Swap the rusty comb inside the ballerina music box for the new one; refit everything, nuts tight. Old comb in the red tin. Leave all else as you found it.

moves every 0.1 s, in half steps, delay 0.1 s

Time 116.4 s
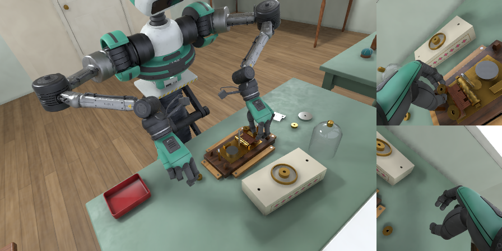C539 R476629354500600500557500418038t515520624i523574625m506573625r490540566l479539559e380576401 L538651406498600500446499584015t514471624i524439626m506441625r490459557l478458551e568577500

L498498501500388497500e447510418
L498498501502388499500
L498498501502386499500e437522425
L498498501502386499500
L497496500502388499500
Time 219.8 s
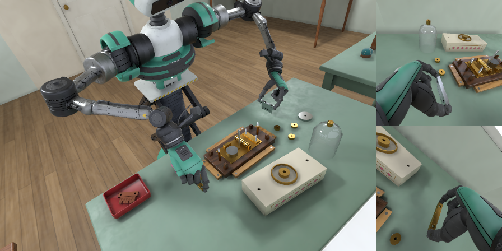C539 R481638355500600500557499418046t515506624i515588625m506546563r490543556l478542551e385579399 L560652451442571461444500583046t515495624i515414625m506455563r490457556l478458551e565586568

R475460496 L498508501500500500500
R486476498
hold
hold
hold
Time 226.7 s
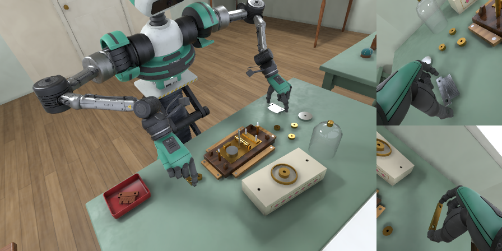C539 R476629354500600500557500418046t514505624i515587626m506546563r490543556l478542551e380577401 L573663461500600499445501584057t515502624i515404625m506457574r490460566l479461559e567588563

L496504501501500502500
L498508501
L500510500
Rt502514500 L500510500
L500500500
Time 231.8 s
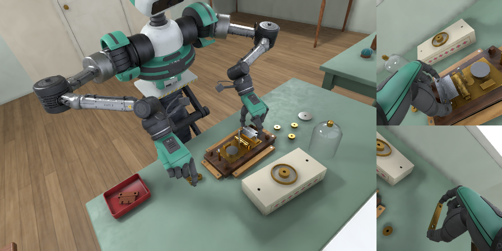C539 R476629354500600500557500418046t515505624i515587626m506546563r490543556l478542551e380578401 L533649412491599492446501584045t515495625i514414625m506456563r490457556l478458551e570600510

hold
hold
L501498502498500501500
L501498502497500502500
L501500502498500504500
L500500500
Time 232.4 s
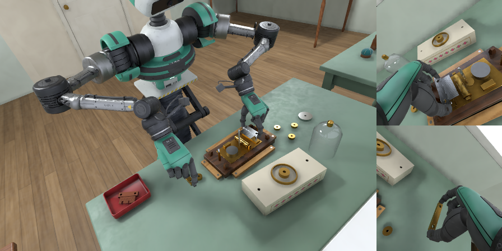C539 R475629354500600500557500418046t515505624i515587626m506546563r490543556l478542551e380578401 L533649412490599491446502584045t515495625i514414625m506456563r490457556l478458551e570601510

L500502500498500501500
L500502500
L500506500
L500508500
L500510500t499484499m500499500
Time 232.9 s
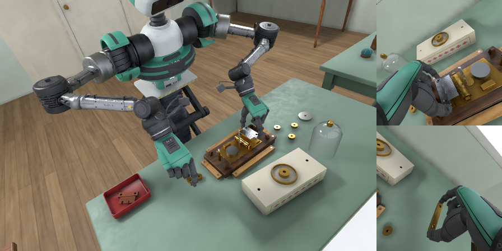C539 R475629354500600500557500418046t515505624i515587626m506546563r490543556l478542551e380578401 L533650411488599491446502584045t515495625i514414625m506456563r490457556l478458551e570601511

L500508500
L501508502
L500510503
L501510502
L500510500
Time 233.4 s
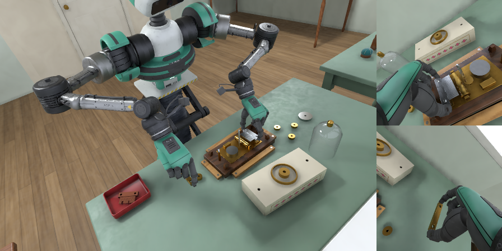C539 R475629354500600500557500418046t515505624i515587626m506546563r490543556l478542551e380578401 L533653411488599491446502584046t515495624i514414625m506455563r490457556l478458551e570602511

L500508500
L501508502
Rt502514500 L500498500
L501498502
hold
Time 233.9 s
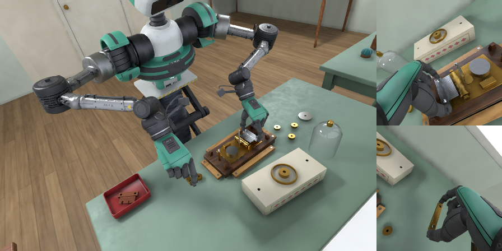C539 R475629354500600500557500418046t516505625i515587626m506546563r490543556l478542551e380578401 L533654411489599491446501584046t515495624i514414625m506455563r490457556l478458551e569603511

hold
hold
hold
L501498502500500500500
L498498501504500495500
L497498500508500487500
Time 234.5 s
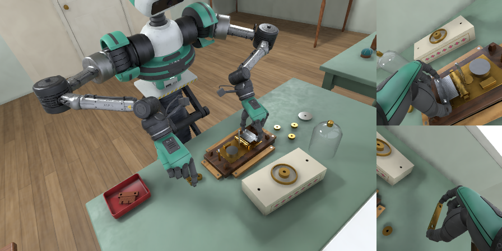C539 R475629354500600500557500418046t516505625i515587626m506546563r490543556l478542551e380578401 L533654411489599491446501584046t515495624i514414625m506455563r490457556l478458551e569603511

L496498498510500483500
L496500498508500484500
L498504501506500491500
Rt500514500 L498506501
L500508500
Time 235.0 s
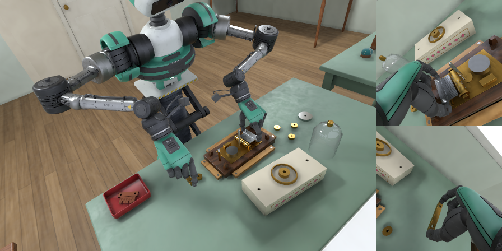C539 R475629354500600500557500418046t516505625i515587626m506546563r490543556l478542551e380578401 L533655411500600498446502584046t515495624i514414625m506455563r490457556l478458551e568603505

L500510500
hold
L500498500
hold
hold
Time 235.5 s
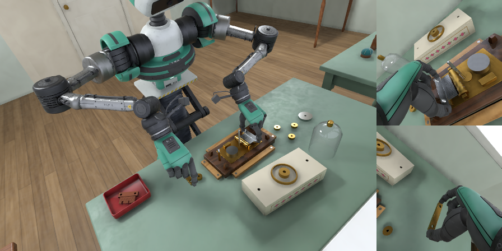C539 R475629354500600500557500418046t516505625i515587626m506546563r490543556l478542551e380578401 L533656411500600498446502584046t514495624i514414625m506455563r490457556l478458551e567603505

hold
Rt499514500
hold
L500500503t501486500i502514500
Lt500494500i501506500
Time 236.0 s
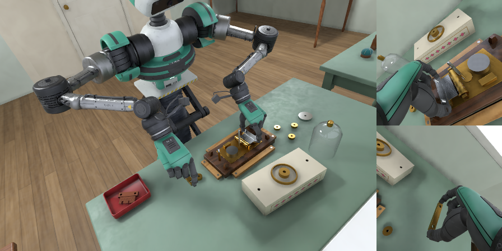C539 R475629354500600500557500418046t515505625i515587626m506546563r490543556l478542551e380578401 L533656411500600498446502584046t514495624i514414625m506455563r490457556l478458551e567603505

Lt500501500i499500500
Li499499500
Lt500502500i500499500
R511498512 L500500500t500502500i500498500
R526500526 Lt500504500i500497500
R546500544 L500482500t500504500i500494500m500501505r500502504l501502503
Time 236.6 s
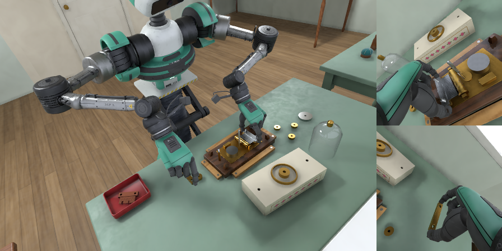C539 R477629355500600500557500418046t514505625i515587626m506546563r490543556l478542551e381578401 L533656411500600498446502584050t515498624i514411625m506455563r490457556l478458551e567603505

R560502561 L501460502t500502500m500502507l500501503
R571502572 L506444505i501498500m500502507r500502507l501502505
R575502575e563488482 L515444511m500500506r500500504l500501503
R576500573e567484484 L537452525m500500504r500500504
R575500575e574488487 L563462544502498499500m500500503l500500502
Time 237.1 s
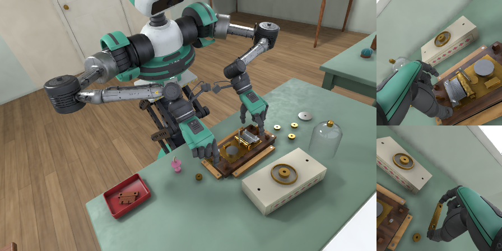C539 R493630372500600500557500418046t514505625i515587626m506546563r490543556l478542551e392576397 L535645413500600498446502584054t514501624i515406625m506457572r490459563l478460556e569600506

R576502576e574492490 L582470557r500500502
R576502576e581494494 L591474563r500500502
R575502575t502514500e585494499 L592474565l500500502
R575502575e586496503 L592478565501498502500r500501501
R574504573e587496509 L592478565
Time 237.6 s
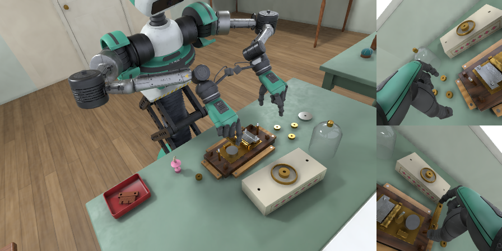C539 R513631391500600500557500418046t515505625i515587626m506546563r490543556l478542551e412574395 L557638428500600498445502584054t514501624i515406625m506457574r490459566l478460559e574593527

R574508573 L594478563l501501501
R570520571499500498500 L594476563502498499500
R565538567 L592478565
R550550550 L583480559
R533558533e542522514 L573482551
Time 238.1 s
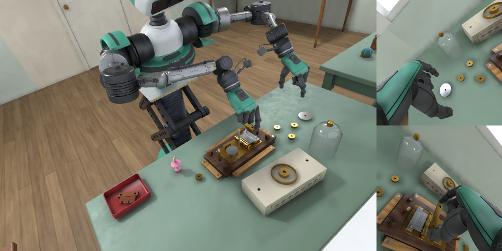C539 R531637409500600500557500418046t516505625i515587626m506546563r490543556l478542551e435576399 L581632444500600499444501583054t514501624i515406625m506457574r490460566l479461560e572588549

R516552516 L557486538
R503540505 L540490528
R498522501 L520494515500498500500
L509496506
hold
